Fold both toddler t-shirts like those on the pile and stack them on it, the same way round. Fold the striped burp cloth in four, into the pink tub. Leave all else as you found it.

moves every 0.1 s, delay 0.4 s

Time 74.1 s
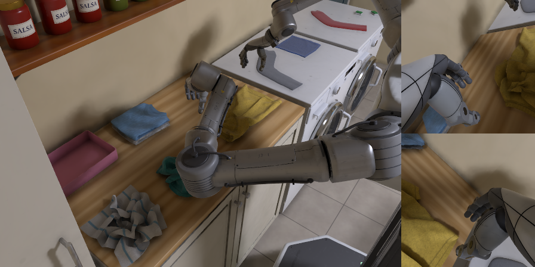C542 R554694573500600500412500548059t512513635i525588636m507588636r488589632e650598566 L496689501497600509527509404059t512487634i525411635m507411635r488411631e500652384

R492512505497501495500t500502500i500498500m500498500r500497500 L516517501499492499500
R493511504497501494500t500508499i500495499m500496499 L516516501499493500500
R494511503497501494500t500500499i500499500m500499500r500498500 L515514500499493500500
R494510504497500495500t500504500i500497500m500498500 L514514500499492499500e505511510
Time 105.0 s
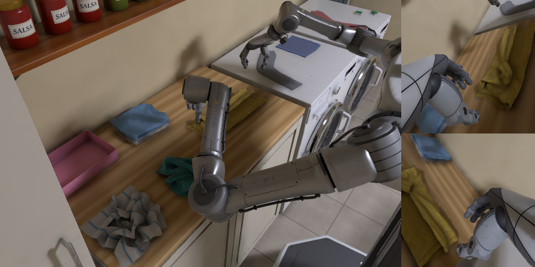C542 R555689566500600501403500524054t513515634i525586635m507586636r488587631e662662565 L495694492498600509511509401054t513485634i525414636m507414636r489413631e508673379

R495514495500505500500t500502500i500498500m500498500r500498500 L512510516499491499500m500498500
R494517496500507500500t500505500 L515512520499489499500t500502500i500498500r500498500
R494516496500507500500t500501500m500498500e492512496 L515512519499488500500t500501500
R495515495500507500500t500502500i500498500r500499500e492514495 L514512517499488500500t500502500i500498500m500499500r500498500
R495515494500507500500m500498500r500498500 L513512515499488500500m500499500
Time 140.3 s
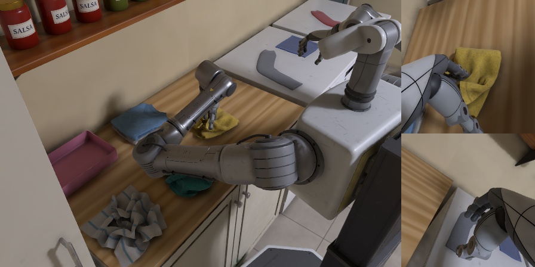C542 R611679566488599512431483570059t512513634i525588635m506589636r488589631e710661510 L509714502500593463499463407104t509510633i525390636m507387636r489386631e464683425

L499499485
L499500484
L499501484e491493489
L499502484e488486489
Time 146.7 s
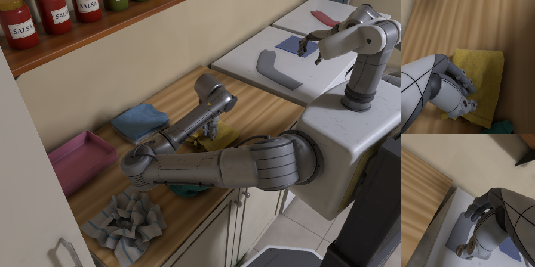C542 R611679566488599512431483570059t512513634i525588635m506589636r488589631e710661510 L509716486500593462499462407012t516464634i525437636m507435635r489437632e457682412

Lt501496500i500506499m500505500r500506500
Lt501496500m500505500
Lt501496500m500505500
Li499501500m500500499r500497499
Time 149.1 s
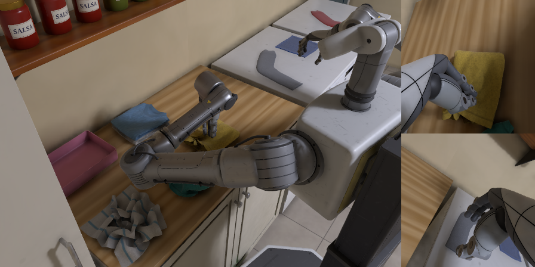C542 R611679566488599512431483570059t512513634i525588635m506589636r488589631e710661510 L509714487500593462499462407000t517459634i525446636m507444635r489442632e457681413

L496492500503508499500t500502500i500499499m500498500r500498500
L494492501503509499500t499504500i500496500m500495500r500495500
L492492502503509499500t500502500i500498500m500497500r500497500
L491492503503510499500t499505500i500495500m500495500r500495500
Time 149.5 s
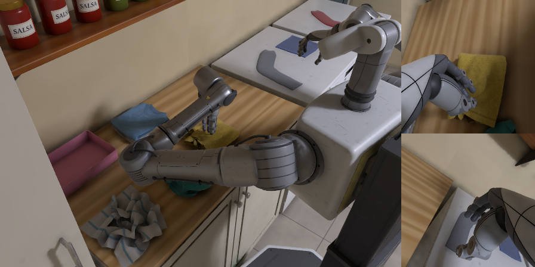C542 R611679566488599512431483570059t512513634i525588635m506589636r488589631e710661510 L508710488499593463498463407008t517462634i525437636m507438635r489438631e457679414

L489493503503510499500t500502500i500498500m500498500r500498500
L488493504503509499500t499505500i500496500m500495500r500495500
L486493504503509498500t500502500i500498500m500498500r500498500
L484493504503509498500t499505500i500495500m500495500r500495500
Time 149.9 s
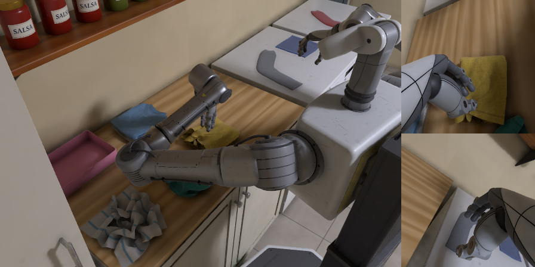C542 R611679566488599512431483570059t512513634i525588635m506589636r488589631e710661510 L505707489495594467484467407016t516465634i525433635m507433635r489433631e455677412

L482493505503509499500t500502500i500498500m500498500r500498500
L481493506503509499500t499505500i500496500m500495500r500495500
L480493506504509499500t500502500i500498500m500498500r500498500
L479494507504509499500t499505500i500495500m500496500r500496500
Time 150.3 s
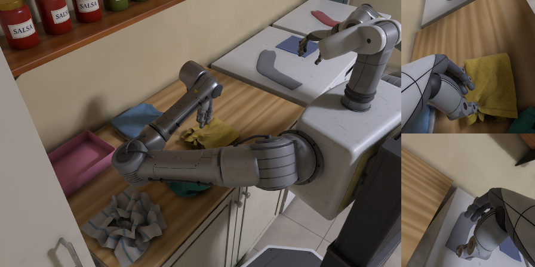C542 R611679566488599512431483570059t512513634i525588635m506589636r488589631e710661510 L500705492493596472470472409024t515470634i525429635m507429635r489428631e453675410

L477495507503509499500t500502500i500498500m500499500r500499500
L476494507503509499500t499505500i500496500m500496500r500496500
L475494507503509499500t500502500i500498500m500498500r500498500
L474495508503509499500t499505500i500495500m500495500r500495500
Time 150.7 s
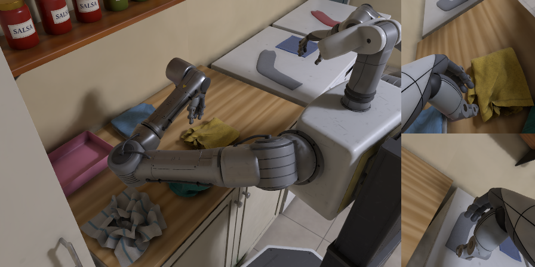C542 R611679566488599512431483570059t512513634i525588635m506589636r488589631e710661510 L491702495491597478458477413033t515474634i525425635m507425635r489424631e451672407

L477496507503507500500t499507500i500493500m500493500r500493500
L487498503502504500500t499509500i499491500m500491500r500491500
hold
Li500497500
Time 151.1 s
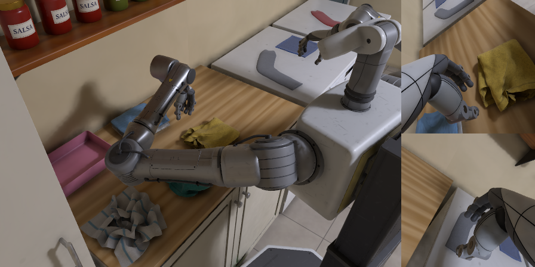C542 R611679566488599512431483570059t512513634i525588635m506589636r488589631e710661510 L481700499490598484445481418040t514478634i525421635m507421635r489420632e450670406

hold
L506500500t500499500i500501500m500501500r500501500
L520502503500501501500
L532504505499502501500m499500500r500502500
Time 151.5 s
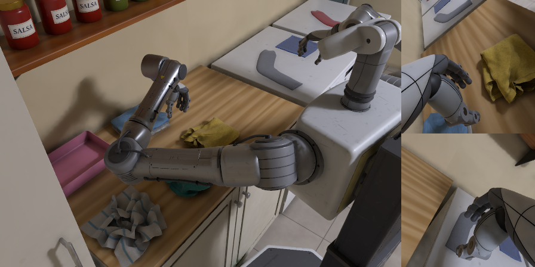C542 R611679566488599512431483570059t512513634i525588635m506589636r488589631e710661510 L476700501490599486441483421058t512486634i524412635m507412635r489411632e450669406

L536504505t500495500i500502500m500501500
L535504505499502500500t500499500i500501500
L533506504t500498500i500501500m500501500r500501500
L532506504500502501500t500493499i500505500m500503500r500502500
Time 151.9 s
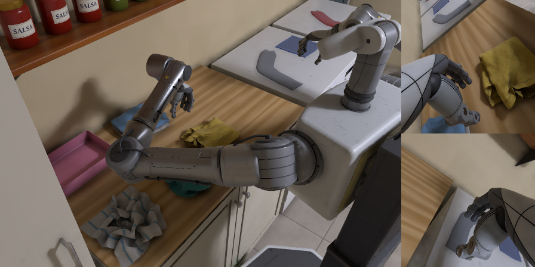C542 R611679566488599512431483570059t512513634i525588635m506589636r488589631e710661510 L481700502489598486440482422057t513486634i525412635m507412635r489412632e451669408

L530506504500502501500t500499500i500502500m500502500
L529505504500502500500t500496500i500503500m500502500r500503500
L527506504499502500500t500502500m500502500r500502500
L524506503t500499500i500502500m500503500r500502500
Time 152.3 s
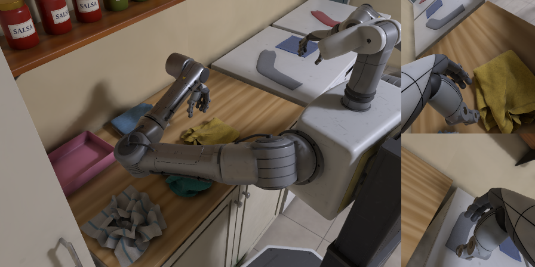C542 R611679566488599512431483570059t512513634i525588635m506589636r488589631e710661510 L496703505488598484439480423054t513483634i525414635m507413635r489413632e454672415

L522507502500502501500t500497500m500501500
L520507502500502501500t500501500
L518507502499502500500t500499500i500501500m500501500r500502500
L515507501499502500500t500494499i500504500m500503500r500503500
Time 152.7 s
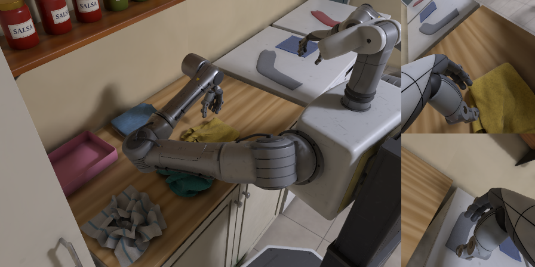C542 R611679566488599512431483570059t512513634i525588635m506589636r488589631e710661510 L508706507486598484437479426047t513480634i525417635m507416635r489416632e458674422

L512508500t500498500i500502500m500502500
L510508500500502501500r500502500
L506507499500502501500t500495500i500503500m500502500
L504507499t500500501i500501500
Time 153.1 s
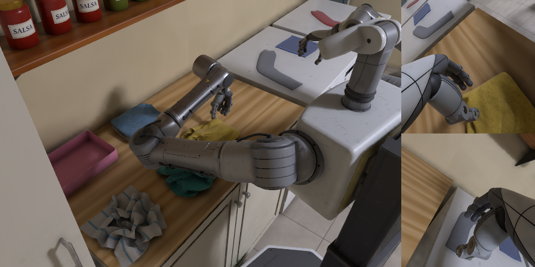C542 R611679566488599512431483570059t512513634i525588635m506589636r488589631e710661510 L517709509485597483435477428045t514480634i525419635m507418635r489418632e462676428

L502509499500501500500t500501500
L501509498
L500509498500500500500
L500509498
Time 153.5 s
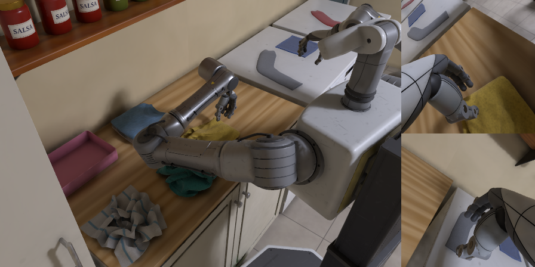C542 R611679566488599512431483570059t512513634i525588635m506589636r488589631e710661510 L520713509483597483433476429037t514475634i525422635m506420635r489420632e464678430

L500509498
L500510498
L500511498
L500511498
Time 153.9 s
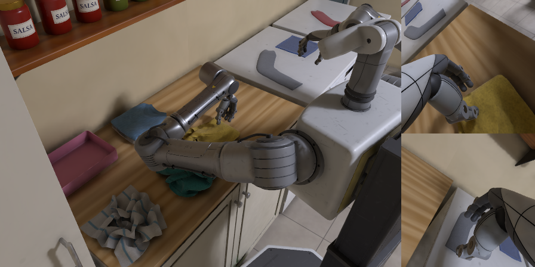C542 R611679566488599512431483570059t512513634i525588635m506589636r488589631e710661510 L521717509483597482433476430039t514477634i525422635m506421635r489420632e465680430

L500510498
L500509498
hold
hold
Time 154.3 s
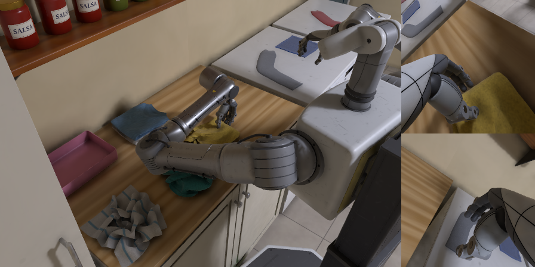C542 R611679566488599512431483570059t512513634i525588635m506589636r488589631e710661510 L521722509483597482433476430039t514477634i525422635m506421635r489420632e466683428

hold
L499500498t500498500i500502500m500502500r500502500
Lt501492499i500504500r500506500
L498501498501500499500t502479495i499511497m500506498r500506500
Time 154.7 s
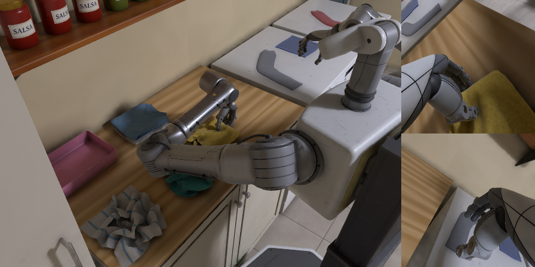C542 R611679566488599512431483570059t512513634i525588635m506589636r488589631e710661510 L521725509483597483433476430040t514477634i525422635m506421635r489420632e466685428

Lt503467489i499518495m500509497r500505500
L499500497t503468488i499518495m500511497r500504500
L499500497t501479491i499513496m500508498r500504500
L498500498501500499500t500487495i498511497m500506499r500505500
Lt500489496r500505500
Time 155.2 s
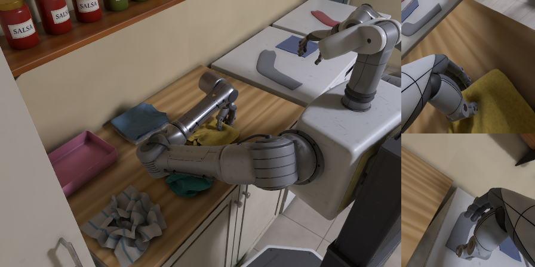C542 R611679566488599512431483570059t512513634i525588635m506589636r488589631e710661510 L520725508484597483433476430021t516465632i524430634m506426634r489426632e466685427

L499500498t500490497m500505500r500504500
L499500497t500490497i499511497r500503500
L498501497501500499500t500490497m499505499r500503500
Lt500487495i499513496m499507498r500503500
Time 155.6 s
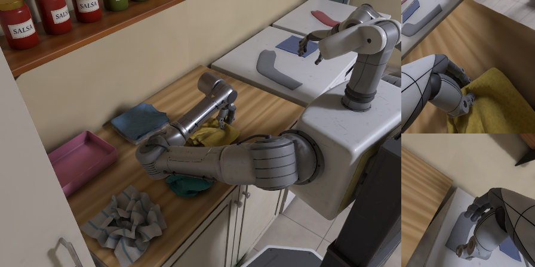C542 R611679566488599512431483570059t512513634i525588635m506589636r488589631e710661510 L520725508485597484433478429004t518454629i524434633m507432633r489431632e465686426

Lt500487495
L499501498t500488495i499513496r500502499
Lt502479490i498518493m500509497
L499501498t502476488i498520492m500510496r500502500
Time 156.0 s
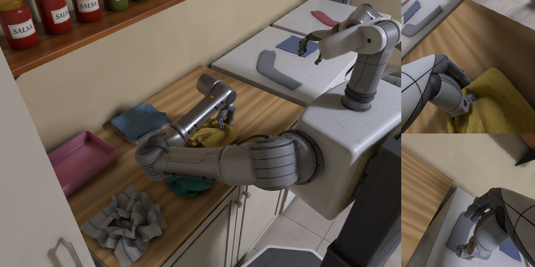C542 R611679566488599512431483570059t512513634i525588635m506589636r488589631e710661510 L520725508485598485432479429004t518454630i524434634m506433634r489435632e465686425

Lt502475488
Lt502475488i498521492m500510496r500502500
L499501498t502475487
Lt502475487i498522491m500512495r500502499
Lt502474487i499523491r500503499
Lt503474487
Lt503474486m499512495
Lt503473486m499513495r500503500
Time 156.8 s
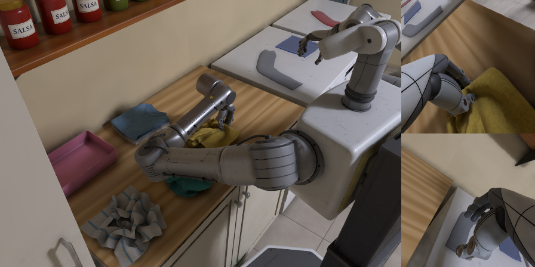C542 R611679566488599512431483570059t512513634i525588635m506589636r488589631e710661510 L519725507485598485432479429002t518453630i523434635m507435635r489438632e465686424

Lt503473486
Lt503473486i495522491
Lt503472485i495523490m499513494
Lt503472485
Lt503471485i492521491m499514494r500503499
Lt503471485i489518492
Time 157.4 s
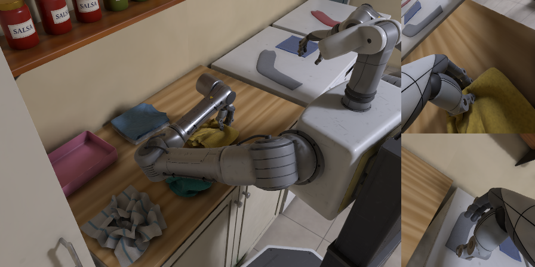C542 R611679566488599512431483570059t512513634i525588635m506589636r488589631e710661510 L519725507485598485432479429002t518453631i527436635m507435636r489440632e465686424

Lt503471485i490519492
Lt503472485i492521491
Lt503472485m499514494r500502500
Lt503471485i493522490
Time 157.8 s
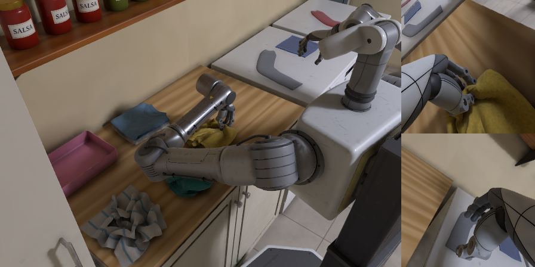C542 R611679566488599512431483570059t512513634i525588635m506589636r488589631e710661510 L519725507485598485432479429000t518453631i532439635m507435636r489441632e465686424

Lt503472485i497524489
Lt503471485i499525489
Lt503471485
Lt503471485
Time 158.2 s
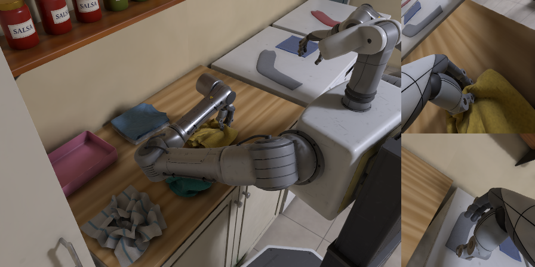C542 R611679566488599512431483570059t512513634i525588635m506589636r488589631e710661510 L519725507485598485432479429000t518453631i524436636m506437635r489442632e465686424

Lt503471484
Lt503471484
L499500498t503471484
L498495497501500499500t503471484
L498491497502500498500t503471484
L497488496502500498500t503471484
L496487496502500498500t503471484
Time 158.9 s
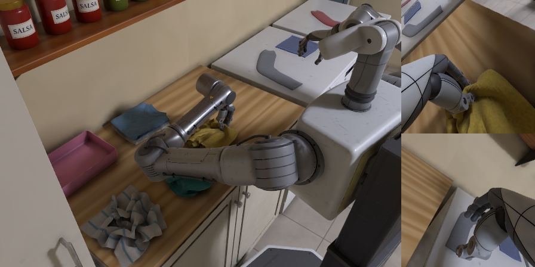C542 R611679566488599512431483570059t512513634i525588635m506589636r488589631e710661510 L519725507485598485432479429000t518453631i520435636m506438635r489443632e465686424

L496486496t503471484
L496486496501500499500t503471484
L496485496502500498500t503471484
L495485495502500498500t503471484
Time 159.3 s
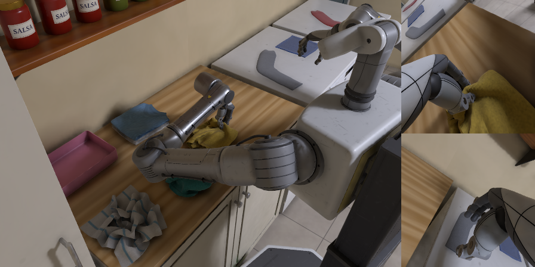C542 R611679566488599512431483570059t512513634i525588635m506589636r488589631e710661510 L519722507487598487432482429000t518453631i520435636m506438635r489443632e463685423

L494485494503500497500t503471484
L493484494503500497500t503471484
L492483493504500496500t503471484
L491483492504500496500t503471484
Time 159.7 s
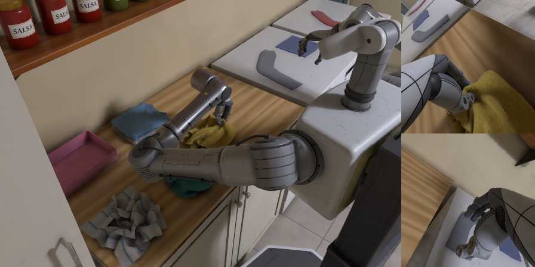C542 R611679566488599512431483570059t512513634i525588635m506589636r488589631e710661510 L517716506490599489432485429000t518453631i520435636m506438635r489443632e461683421

R500499498501499500500 L490483490503500496500t503471484
R499499498501498501500 L490481490503500496500t503471484
R498499498501498501500 L490481491504500496500t503471484
R498499499501498501500 L489482491504500496500t503471484
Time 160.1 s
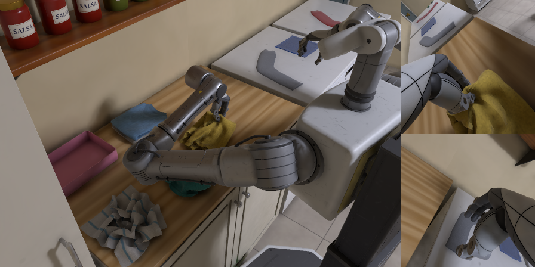C542 R611679566488599512431483570059t512513634i525588635m506589636r488589631e710661510 L514710504494600494431492428000t518452631i520435636m506438635r489443632e458681416

R497499499501498501500 L489483491504500496500t503471484
R496499498501498501500 L489482492504500497500t503471484
R495499498501498501500 L490482494503500497500t503471484
R494499498501498501500 L492483495503500496500t503471484
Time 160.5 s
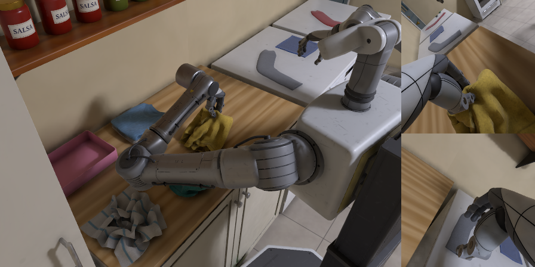C542 R610679566487598513429482568059t512513634i525588635m506589636r488589631e710662510 L510702500500600500431500428000t518452631i520435636m506438635r489443632e455679409

R493500498501498501500 L492484497504500496500t503471484
R492499498501498501500 L493485499504500496500t503471484
R492499498501497501500 L493485501503500496500t503471484
R492500498501497501500 L493485504503500497500t503472484
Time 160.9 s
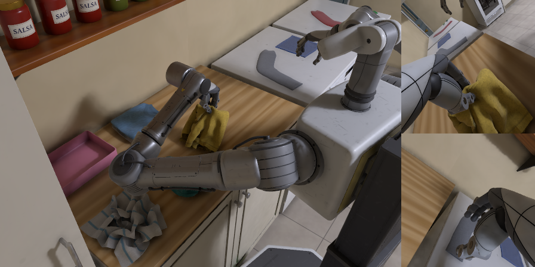C542 R609679566485598514428480566059t512513634i525588635m506589636r488589631e710663510 L506695498505600505431507428000t518452631i520435636m506438635r489443632e452677403

R491500498501498502500 L492485506504500497500t503472484
R489499498501498502500 L490485508504500496500t503472484
R488499497501498501500 L489485509503501496500t503472485
R488499497501498501500 L488486510503501497500t503472485
